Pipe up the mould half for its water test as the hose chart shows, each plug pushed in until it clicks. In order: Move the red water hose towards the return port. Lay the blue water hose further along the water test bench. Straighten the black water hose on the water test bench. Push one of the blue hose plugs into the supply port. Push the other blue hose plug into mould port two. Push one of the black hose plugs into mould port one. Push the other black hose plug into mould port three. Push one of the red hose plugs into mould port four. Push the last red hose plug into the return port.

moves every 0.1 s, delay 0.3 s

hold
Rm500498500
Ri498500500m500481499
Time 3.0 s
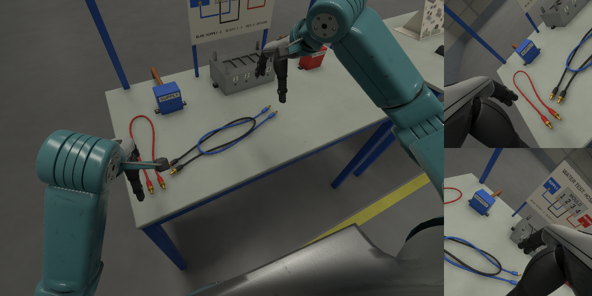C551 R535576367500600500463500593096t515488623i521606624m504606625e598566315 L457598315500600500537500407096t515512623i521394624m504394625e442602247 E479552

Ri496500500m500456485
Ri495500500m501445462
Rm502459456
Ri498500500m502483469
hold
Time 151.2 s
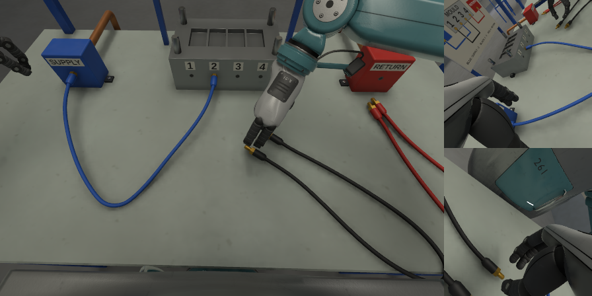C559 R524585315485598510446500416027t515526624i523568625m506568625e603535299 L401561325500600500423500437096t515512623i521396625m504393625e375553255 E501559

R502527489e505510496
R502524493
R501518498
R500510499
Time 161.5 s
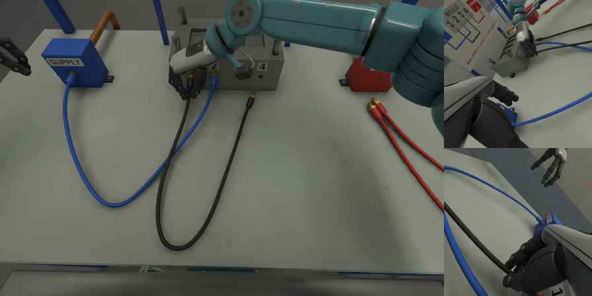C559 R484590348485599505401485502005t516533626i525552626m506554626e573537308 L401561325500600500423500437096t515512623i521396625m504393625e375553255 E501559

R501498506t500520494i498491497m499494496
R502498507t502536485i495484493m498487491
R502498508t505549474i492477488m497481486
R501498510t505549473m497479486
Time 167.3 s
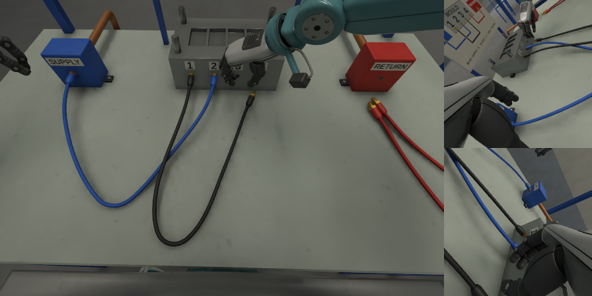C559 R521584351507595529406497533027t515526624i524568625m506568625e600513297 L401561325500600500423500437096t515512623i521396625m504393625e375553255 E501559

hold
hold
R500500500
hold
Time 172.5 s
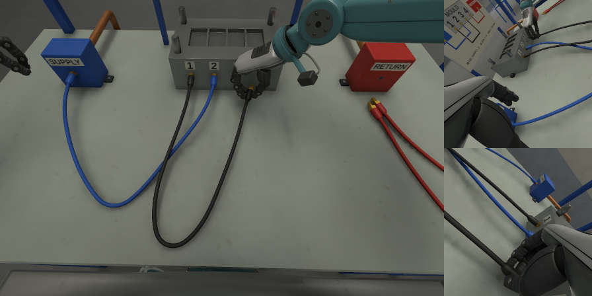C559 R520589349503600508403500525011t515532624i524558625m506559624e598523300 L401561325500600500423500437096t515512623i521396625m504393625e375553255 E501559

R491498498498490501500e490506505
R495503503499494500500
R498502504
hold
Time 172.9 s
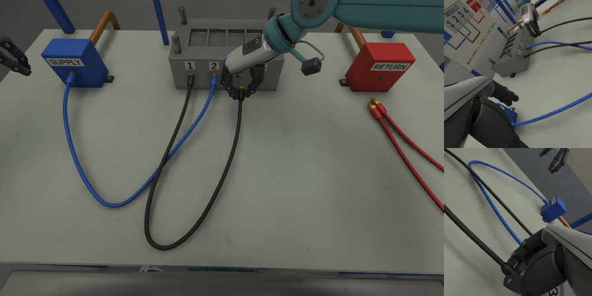C559 R515586344500600506400500505011t515532624i524559625m507559624e595525302 L401561325500600500423500437096t515512623i521396625m504393625e375553255 E501559

hold
hold
hold
hold
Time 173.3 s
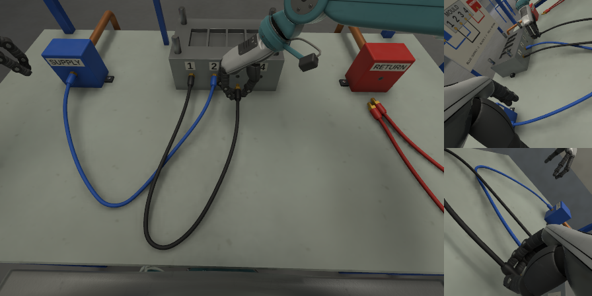C559 R514587346500600505400500502011t515532624i524559625m507559624e593527303 L401561326500600500423500437096t515512623i521396625m504393625e375553255 E501559

R501501505
R501502510
R501503514500499500500
R501503515
R500503513
R500501510501500500500
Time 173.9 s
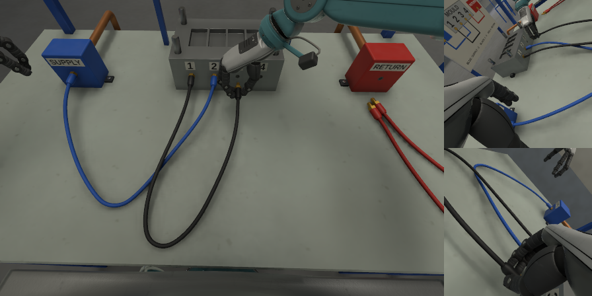C559 R514588349500600505400500502011t515533624i524559625m507559624e591528304 L401561326500600500423500437096t515512623i521396625m504393625e375553255 E501559

R500500508
R501500507
R500500505
R500500504
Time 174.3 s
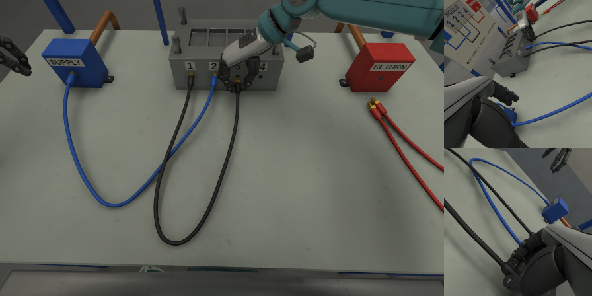C559 R514589354500600506400500501011t515533624i524559625m507559624e588530305 L401561326500600500423500437096t515512623i521396625m504393625e375553255 E501559

R500500503
hold
Rt500520493i498488496m499491496
Rt501522492i498486495m499490495
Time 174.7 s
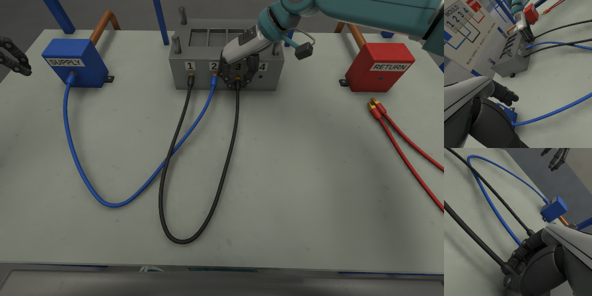C559 R514589356500600506400500501011t516533624i524559625m507559624e587531305 L401561326500600500423500437096t515512623i521396625m504393625e375553255 E501559

Rt501525490i497485494m499488494
Rt501526489
R501499503t503536482i496480491m498483491
R501499506t503537481i496478490
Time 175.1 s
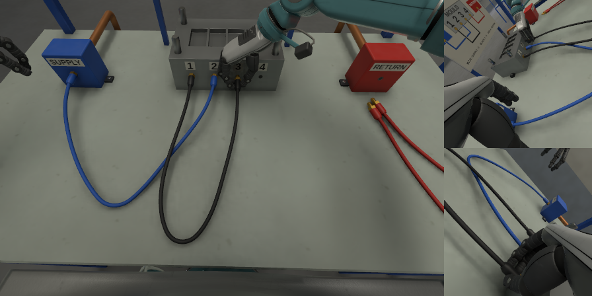C559 R514589356500600506400500501011t516533624i524559625m507558624e587531305 L401561326500600500423500437096t515512623i521396625m504393625e375553255 E501559

R501500508t504538481i496477490m499481491
R501501508t502535483i494480491m501483491
Rt499517494i495491497m501493497
R502501502t499500500i501500500m499501500
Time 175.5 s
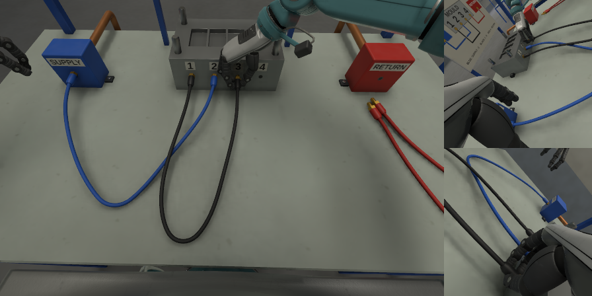C559 R514588357500600506400500501010t518532624i528557625m504557623e586531306 L401561326500600500423500437096t515512623i521396625m504393625e375553255 E501559

R502501499t498499500i503501500m498502500
R501502496t498499500i501502500m499502500
R500502493t499499499i501502499m499502499
R500502489t500498499i501502499m499502499e506495499
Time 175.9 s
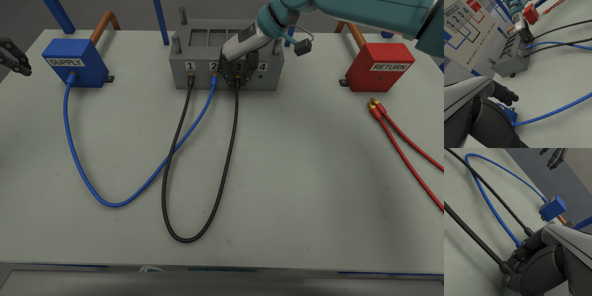C559 R514588358500600506400500501014t517531624i525560626m504560624e586531306 L401561326500600500423500437096t515512623i521396625m504393625e375553255 E501559

R499502485499500500500m500502500
R498502482499501500500t499499501i498499500m501502501
R498503483t499502501i498496500m503499502
R499502487t499503501
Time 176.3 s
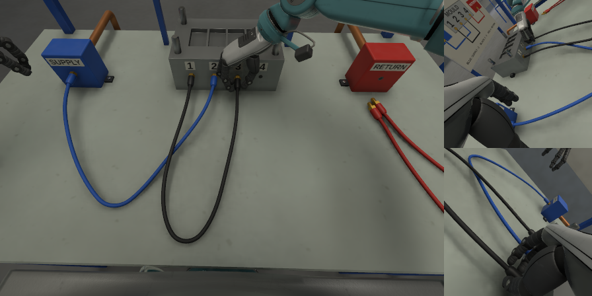C559 R514589353500600506400500501018t516529623i526562625m503562623e589530305 L401561325500600500423500437096t515512623i521396625m504393625e375553255 E501559

R500501494t500505500i500496500m502497501
Rt500505500i500496500m501495500
R499500502t500505500i500496500m500495500
Rt500504500i500495500m500494500
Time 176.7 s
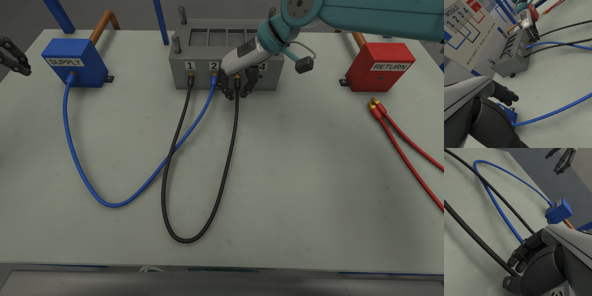C559 R514590348501600506400500502013t515532624i524558625m506561625e592529304 L401561325500600500423500437096t515512623i521396625m504393625e375553255 E501559

R500500503t500505500i500495500m500495500
R500500504t499506500i500494500m500494500
R500499504t499502499i499493499m500494499
R501498504500500500500i499496499m500493499
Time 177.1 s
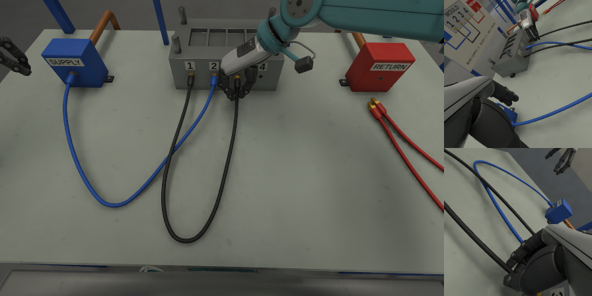C559 R513590348501600505400500502006t516534625i525555626m507555626e592529304 L401561325500600500423500437096t515512623i521396625m504393625e375553255 E501559

R501498505t499511497i498494498m499496498
R502498507t501529490i496488495m498489493
R502498508t504544480i494482491m498483488
R501498510t505550473i493478489m498479486
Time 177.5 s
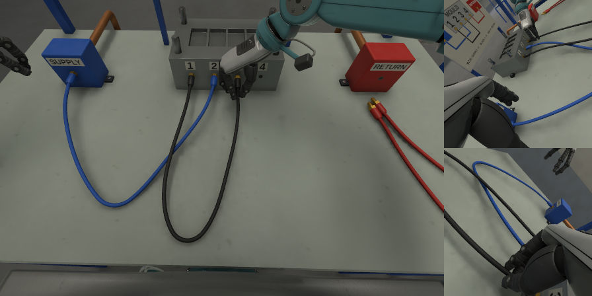C559 R513589348500600504400500501005t516531626i524551626m507552627e591529304 L401561325500600500423500437096t515512623i521396625m504393625e375553255 E501559

R500498511i493477488m498478485
R501499512
R502499513
R502499514
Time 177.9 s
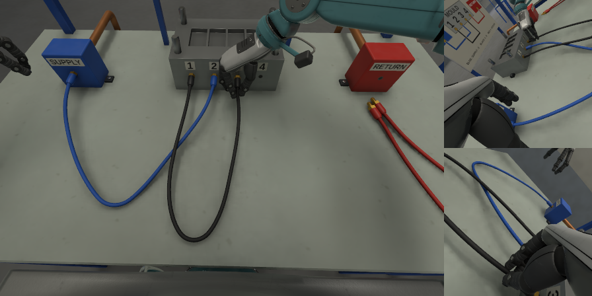C559 R513589350501600504400501501004t517534626i525553627m507553627e590530305 L401561326500600500423500437096t515512623i521396625m504393625e375553255 E501559

R502498516i492474487
R502499515
R502499515
hold
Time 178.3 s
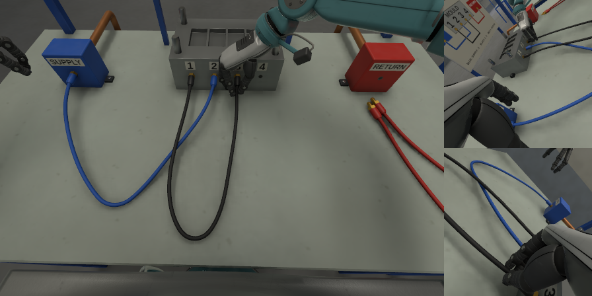C558 R513589352501600503400501501004t517535626i525554627m507553627e588531306 L401561326500600500423500437096t515512623i521396625m504393625e375553255 E501559

hold
R502499507e502493499
R502498500e508493497
R502498499e508496497
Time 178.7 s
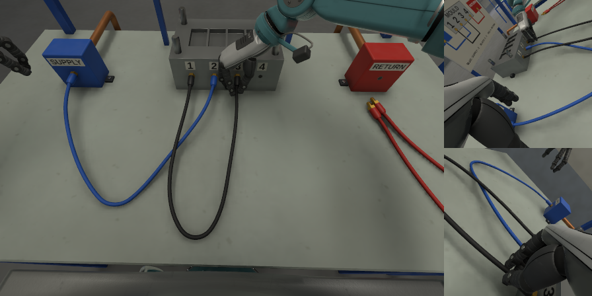C558 R513589352501600503400501501004t518535626i525554627m507553627e588531306 L401561326500600501423500437096t515512623i521396625m504393625e375553255 E501559

R501499499i492475488
Rt502537482i494482492m498484490
Rt499515494i498497497m499498496
Rt498498498i499510500m500507498
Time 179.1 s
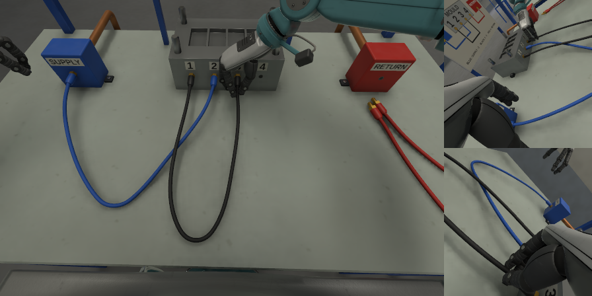C559 R513589350501600505400500502004t517535626i525554627m507554627e590528304 L401561325500600500423500437096t515512623i521396625m504393625e375553255 E501559

Rt498496499i499512500m501508498
Rt498494499i499508498m501508499
Rt498496500i500502499m500504500
Rt499499500
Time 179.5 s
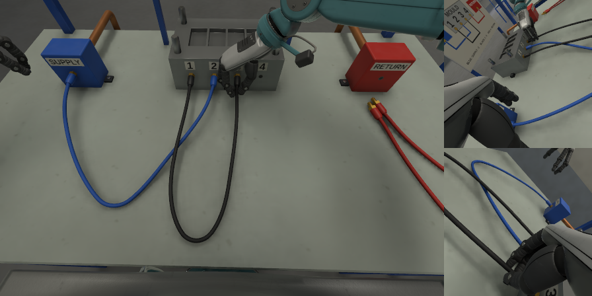C559 R513588350500600505400500502012t516534624i524561626m506560625e590528304 L401561325500600500423500437096t515512623i521396625m504393625e375553255 E501559

R500499500t500496500i500503500m500503500
R500493499t500495500i500504500m500504500
R500485499
R500478500
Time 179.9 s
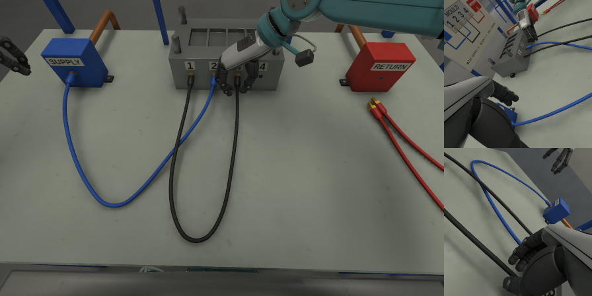C559 R513588350500600505400500502019t515530624i524564625m506564625e590528304 L401561325500600500423500437096t515512623i521396625m504393625e375553255 E501559

R500475502
R500478503
R500484502
R500491502e498494500
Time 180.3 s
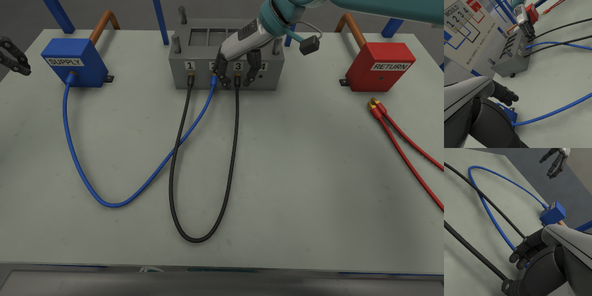C559 R513580350500600505400500502027t515526624i524568625m506568625e591525304 L401561325500600500423500437096t515512623i521396625m504393625e375553255 E501559

Re498495500
hold
hold
hold
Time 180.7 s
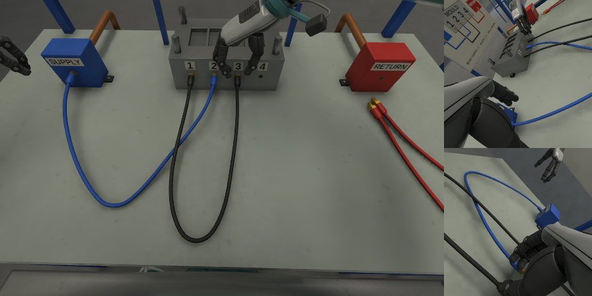C559 R513575351500600505400500502027t515525624i524568625m506568625e590522304 L401561325500600500423500437096t515512623i521396625m504393625e375553255 E501559

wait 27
R513502499500499500500
R528503498
R541504497501498500500
R548505497501497500500e532505485
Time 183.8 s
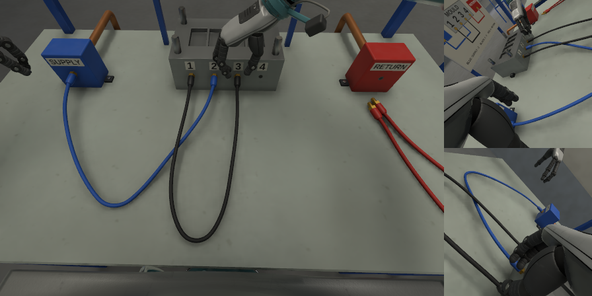C559 R514576351500600505400500501027t515525624i524568625m506568625e592522303 L401561325500600500423500437096t515512623i521396625m504393625e375553255 E501559

R551506497500497500500e531504483
R551506497500497500500
R551506497500497500500
R552506497500497500500
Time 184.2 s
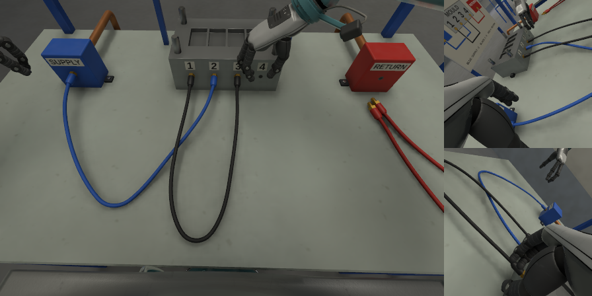C559 R532577350500600507400500498027t515525624i524568625m506568625e605525297 L401561325500600500423500437096t515512623i521396625m504393625e375553255 E501559

R552506498500497500500e522505481
R552506498500497500500e518504484
R551506498501497499500e516503484
R551506497501497499500
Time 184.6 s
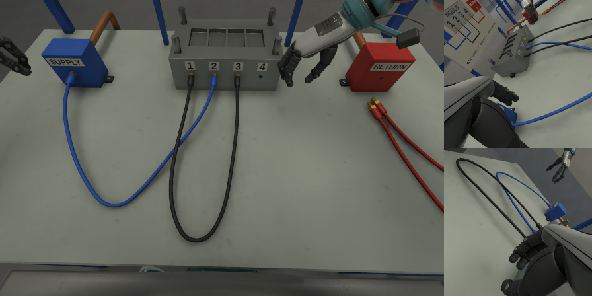C559 R555580349499600507400500494027t515525624i524568625m506568625e616528289 L401561325500600500423500437096t515512623i521396625m504393625e375553255 E501559

R551506497500497499500
R551506497500497500500
R552506498500497500500
R550505498500497500500e503502495
